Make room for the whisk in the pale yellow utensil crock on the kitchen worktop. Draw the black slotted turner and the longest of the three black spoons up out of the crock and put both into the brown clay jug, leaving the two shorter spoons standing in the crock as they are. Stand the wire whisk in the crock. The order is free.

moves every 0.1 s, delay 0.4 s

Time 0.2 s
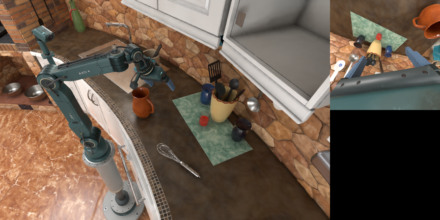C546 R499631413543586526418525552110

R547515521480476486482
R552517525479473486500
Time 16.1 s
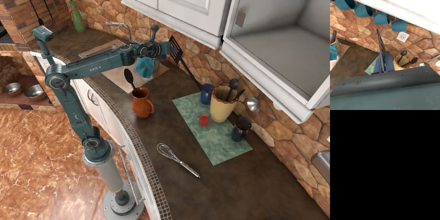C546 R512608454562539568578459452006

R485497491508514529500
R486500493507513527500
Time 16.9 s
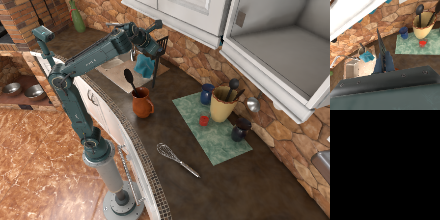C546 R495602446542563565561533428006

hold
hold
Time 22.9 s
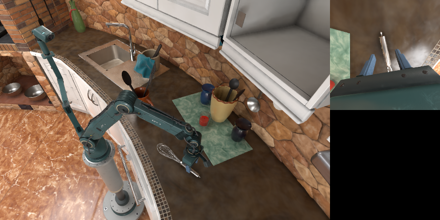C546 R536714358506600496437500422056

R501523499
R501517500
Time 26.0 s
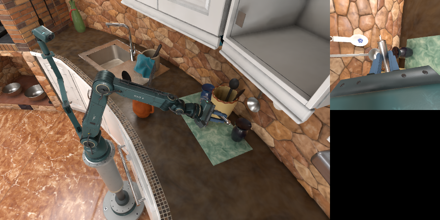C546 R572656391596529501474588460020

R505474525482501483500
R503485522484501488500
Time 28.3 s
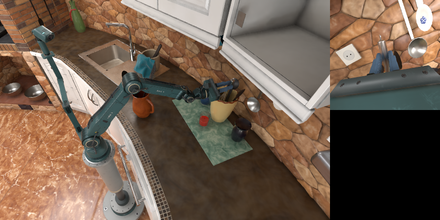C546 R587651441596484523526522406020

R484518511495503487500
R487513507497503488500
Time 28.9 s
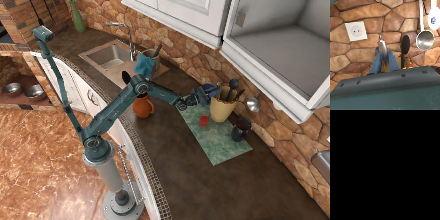C546 R578667452591467525525496403020

hold
hold
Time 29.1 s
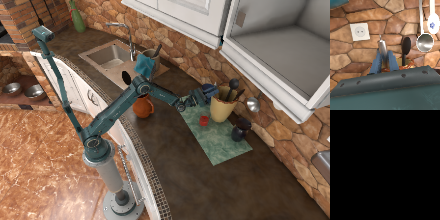C546 R576667453589462525524493403020

hold
hold
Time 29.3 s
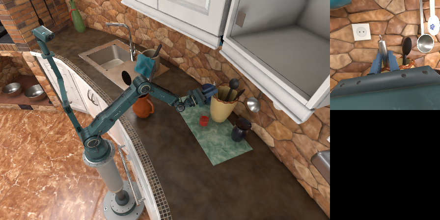C546 R575668453588460525523492403020

R500500500500500500500
R500500500
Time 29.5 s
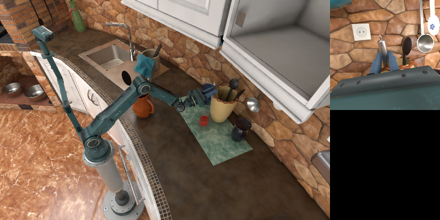C546 R575668453589461525523492403030

hold
hold
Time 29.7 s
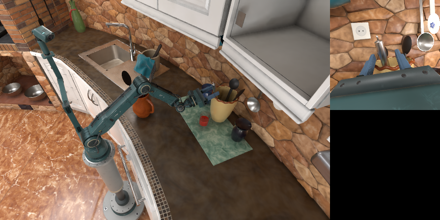C546 R575669453589462525524493403055

R494499497499501503500
R488498495497501506500
R488499496494500510500
R490502498491499514500
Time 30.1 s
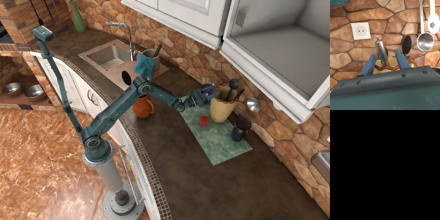C546 R575669453589461525524493403055

R489504500488498518500
R486505500485497522507
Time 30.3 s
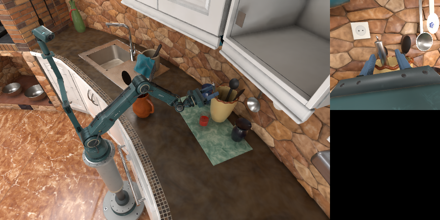C546 R574668452590464524523492403055

R482503498484496523500
R478501496484496524517
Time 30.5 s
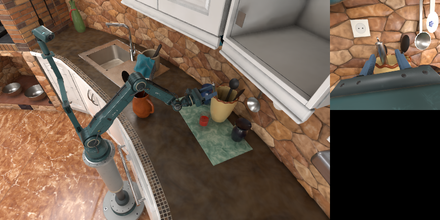C546 R571668451593473526524489403055

R473498493485496523500
R469494490487497522512
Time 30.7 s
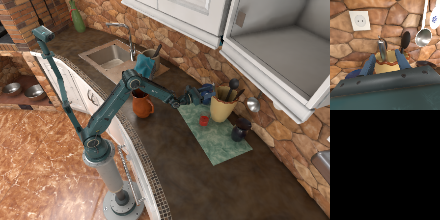C546 R569669452595488529527484405055

R465487487488498518500
R463482485489499514506
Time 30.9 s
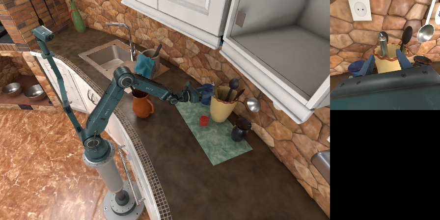C546 R565670451594508532533478408070

R469481486492501509500
R477483489495502504500
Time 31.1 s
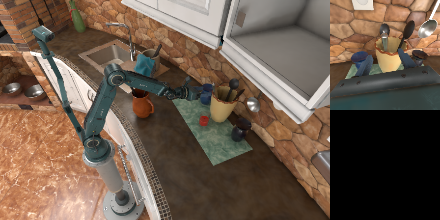C546 R559669449591526533539474412081

R487490494497501501500
R495496498
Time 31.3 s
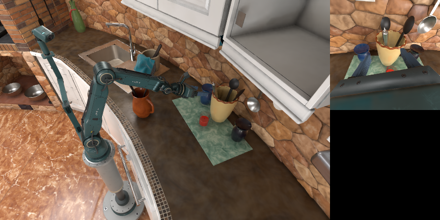C546 R552666446587539531543472414090

R500500499
hold
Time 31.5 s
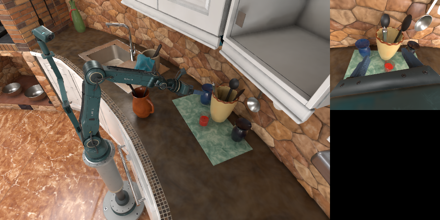C546 R545662444585545528544470416090

hold
hold
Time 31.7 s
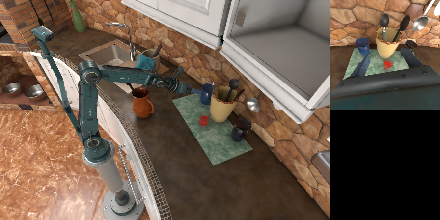C546 R543660443585546527544468416090

hold
hold
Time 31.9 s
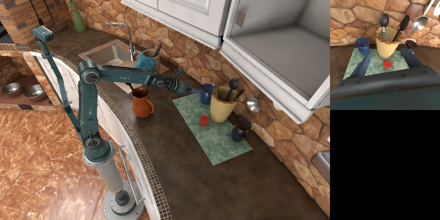C546 R543660442585546527544468416090

hold
hold
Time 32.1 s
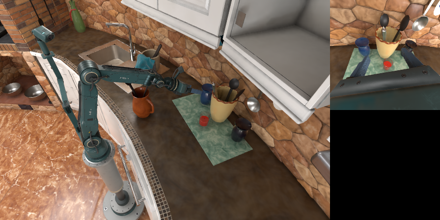C546 R543660442585546527544468416090

hold
hold
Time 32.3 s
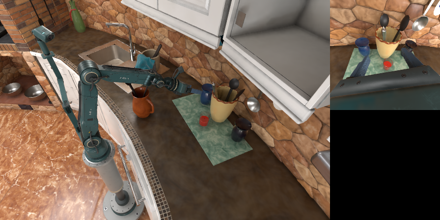C546 R543660442585546527544468416090

hold
hold
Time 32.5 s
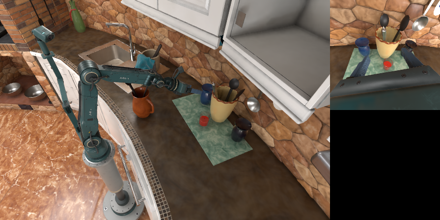C546 R543660442585546527544468416090

done
